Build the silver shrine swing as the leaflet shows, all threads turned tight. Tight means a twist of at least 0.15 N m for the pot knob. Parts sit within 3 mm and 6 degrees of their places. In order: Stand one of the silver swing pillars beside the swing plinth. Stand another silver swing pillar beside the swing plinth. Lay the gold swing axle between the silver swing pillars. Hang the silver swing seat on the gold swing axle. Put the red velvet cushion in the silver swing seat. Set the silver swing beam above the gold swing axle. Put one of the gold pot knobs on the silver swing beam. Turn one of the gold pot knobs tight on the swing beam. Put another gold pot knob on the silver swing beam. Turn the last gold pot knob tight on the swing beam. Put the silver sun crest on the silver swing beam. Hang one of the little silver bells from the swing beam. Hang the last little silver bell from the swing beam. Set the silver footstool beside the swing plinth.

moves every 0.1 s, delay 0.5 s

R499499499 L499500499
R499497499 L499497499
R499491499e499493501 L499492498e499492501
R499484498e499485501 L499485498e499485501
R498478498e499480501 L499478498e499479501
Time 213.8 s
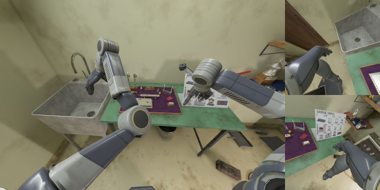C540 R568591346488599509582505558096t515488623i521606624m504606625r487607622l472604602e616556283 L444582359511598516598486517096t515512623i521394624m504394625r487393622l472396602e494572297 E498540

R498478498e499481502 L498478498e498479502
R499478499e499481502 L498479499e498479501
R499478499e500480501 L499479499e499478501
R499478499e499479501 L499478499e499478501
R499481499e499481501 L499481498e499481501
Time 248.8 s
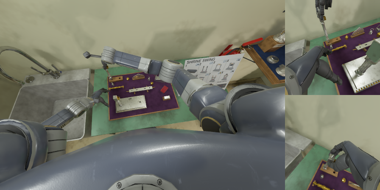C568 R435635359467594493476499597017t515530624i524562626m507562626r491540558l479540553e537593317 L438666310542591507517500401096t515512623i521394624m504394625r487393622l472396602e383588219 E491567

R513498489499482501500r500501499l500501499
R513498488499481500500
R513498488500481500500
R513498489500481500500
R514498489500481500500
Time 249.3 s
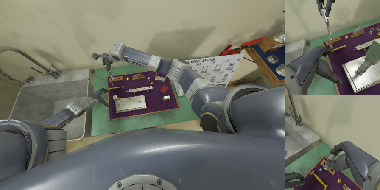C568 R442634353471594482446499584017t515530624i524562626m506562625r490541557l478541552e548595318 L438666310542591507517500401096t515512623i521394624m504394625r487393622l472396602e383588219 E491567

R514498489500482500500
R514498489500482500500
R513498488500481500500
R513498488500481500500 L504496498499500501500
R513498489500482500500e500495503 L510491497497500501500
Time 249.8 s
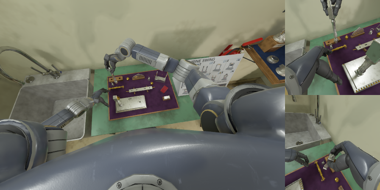C568 R449633347479594473420500560017t515530624i524562626m506562625r490542556l478542551e554596318 L438666310542591507517500401096t515512623i521394624m504394625r487393622l472396602e383588219 E491567

R513498489500482500500 L517483495495501502500
R514498488500481500500 L524474492491503503500
R513497488500481500500 L526467490488504501500
R513498489500482500500 L525464489486505499500
R513498488500482500500 L521466489487506497500
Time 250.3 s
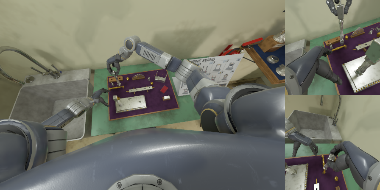C568 R456633341490594467404499528017t515530624i524562626m506562625r490542556l478542551e556595318 L439665309541591506517499401096t515512623i521394624m504394625r487393622l472396602e383588219 E491567

R512498487500481500500 L517472491490506495500
R512498487500481500500 L512479493494504495500e494476518
R513498488500482500500 L509485495497503497500e497485512
R513498487500482499500 L506490497498502498500
R513498487500482499500e494492504 L504494498
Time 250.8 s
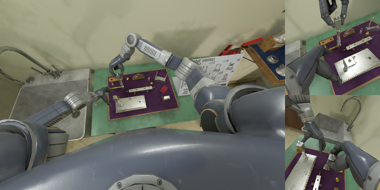C568 R463632335502594466400499493017t515530624i524562626m506562625r490542556l478542551e554594319 L451649304540590484510479403096t515512623i521394624m504394625r487393622l472396602e376578234 E491567

R513498488500481500500e494492504 L502497499499500499500
R513498488500481500500e494493503
R513498487500482500500
R513498487500482500500
R514498487500482500500
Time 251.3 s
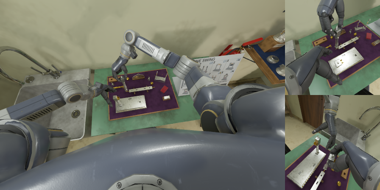C568 R470631329514594469409500458017t515530624i524562626m506562625r490542556l478542551e551591320 L455640301544586474502470405096t515512623i521394624m504394625r487393622l472396602e375570240 E491567

R514498487500482500500
R513498487500481500500 L502500499
R513498487500481499500
R513498487500482499500e496491504
R513498488500482500500e499485507
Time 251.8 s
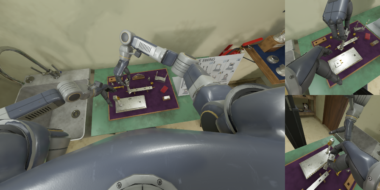C568 R477631323524594476430500429017t515530624i524562626m506562625r490542556l478542551e549589321 L456639301545585473502469405096t515512623i521394624m504394625r487393622l472396602e375569240 E491567

R514498488500482500500e500481508
R514498487500482500500t500518494m500492497r499501500e499479508
R514498487500482500500e498479507
R514498487500482500500e497477507
R513498487500482500500e496478506
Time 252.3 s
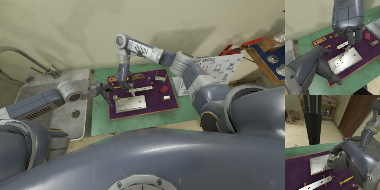C568 R485630316531594486459500409017t515530624i524562626m506562625r490542556l478542551e547586323 L456639301545585473502469405096t515512623i521394624m504394625r487393622l472396602e375570240 E491567

R513498488499483500500e496482504
R512499489499485500500e495483503
R509500491500488500500t503518494m499491496e495487502
R506503494500492500500e495494501
R504506496500496500500e497500500
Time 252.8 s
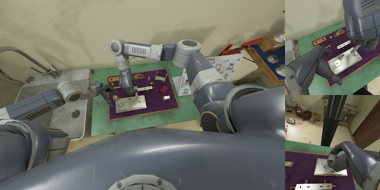C568 R492630310534594498493501400017t514530624i524561626m507562626r489543556l478542551e547574327 L456639301545585473502469405096t515512623i521394624m504394625r487393622l472396602e375570240 E491567

R503507498e499505499
R502505499e499504499
R501503499
hold
hold
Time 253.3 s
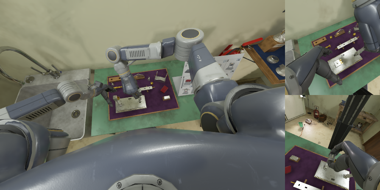C568 R496630306534594505516500401017t514530624i524561626m506562626r489543556l478542551e545568328 L456639301545585473502469405096t515512623i521394624m504394625r487393622l472396602e375569240 E491567

hold
R500499500
R500500500499501501500
R500500500
R500500500
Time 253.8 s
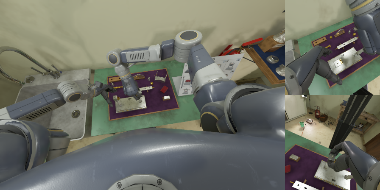C568 R496633306534594506517500401017t514530624i524561626m506562626r489543556l478542551e545570327 L456640301545585473502469405096t515512623i521394624m504394625r487393622l472396602e375570240 E491567

hold
hold
hold
R501502499500501500500
R501505499
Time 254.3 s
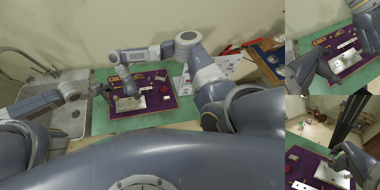C568 R496633306533594504516499401017t514530624i524561626m506562626r489543556l478542551e545570327 L456640301545585473502469405096t515512623i521394624m504394625r487393622l472396602e375570240 E491567

R502505499
R501504499
R501503499
hold
hold
R502500499
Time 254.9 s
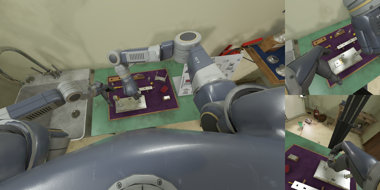C568 R496635306533594504515499401017t515530624i524561626m506562625r489543556l478542551e545571327 L456640301545585473502469405096t515512623i521394624m504394625r487393622l472396602e375570240 E491567

R502497499
R501495499
R501495499
hold
hold
hold
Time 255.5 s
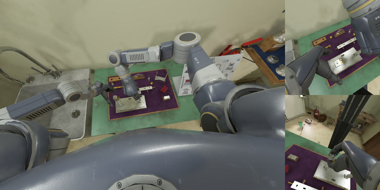C568 R496635306533594504515499401017t515530624i524561626m506562625r489543556l478542551e545571327 L456640301545585473502469405096t515512623i521394624m504394625r487393622l472396602e375570240 E491567

R502499499501500499500
hold
R502499499
hold
hold
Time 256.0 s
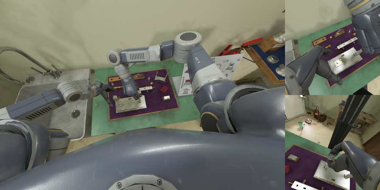C568 R496634306533594504515499401017t515530624i524561626m506562625r489543556l478542551e545571327 L456640301545585473502469405096t515512623i521394624m504394625r487393622l472396602e375570240 E491567

hold
hold
R501502499500501499500
R501506498
R501506498t503518495i498489497m500492497
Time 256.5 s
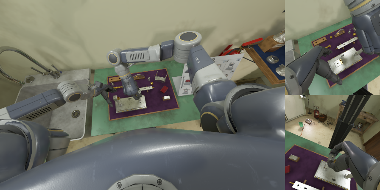C568 R496634306534594505515500401017t515530624i524561626m506562625r489543556l478542551e545571327 L456640301545585473502469405096t515512623i521394624m504394625r487393622l472396602e375570240 E491567

R501504499
hold
hold
hold
R502500500
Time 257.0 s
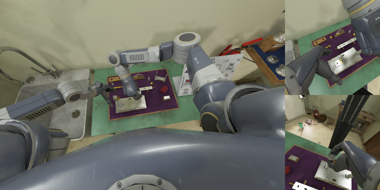C568 R496635306535594504514499401017t515530624i524561626m506562625r489543556l478542551e544572327 L456640301545585473502469405096t515512623i521394624m504394625r487393622l472396602e375570240 E491567

R502497500
R502496499
R501496499
R501497499
hold
hold
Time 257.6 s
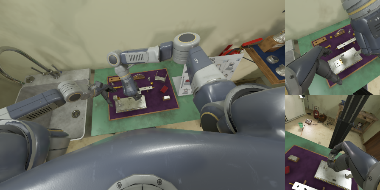C568 R496635306535594504514499401017t515530624i524561626m507562625r489543556l478542551e544572327 L456640301545585473502469405096t515512623i521394624m504394625r487393622l472396602e375570240 E491567

hold
R501502498e499499500
R501505497e497500500
R501505498e497501500
R501503498
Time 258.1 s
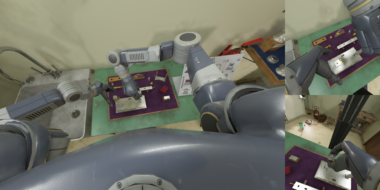C568 R496634306535594504514499401017t515530624i524561626m507562625r489543556l478542551e545571327 L456640301545585473502469405096t515512623i521394624m504394625r487393622l472396602e375570240 E491567

R501501499 L501499499
hold
R501500499
hold
hold
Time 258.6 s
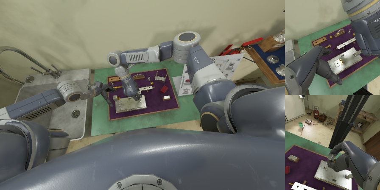C568 R496636306535594504514499401017t515530624i524561626m507562625r489543556l478542551e544571327 L456639301545585473502469405096t515512623i521394624m504394625r487393622l472396602e375570240 E491567

R501503499
R501506499
R501506499
R501504499500499500500
R502502499
hold
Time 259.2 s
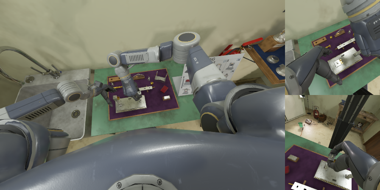C568 R496636306535594504514499401017t515530624i524561626m507562625r489543556l478542551e544572327 L456639301545585473502469405096t515512623i521394624m504394625r487393622l472396602e375569240 E491567

R501500499
hold
Rt501514496i499492497m499495498
Rt500505499i500497499m500498499
Rt500499500i500501500m500501500
Rt500498500i500502500m500502500
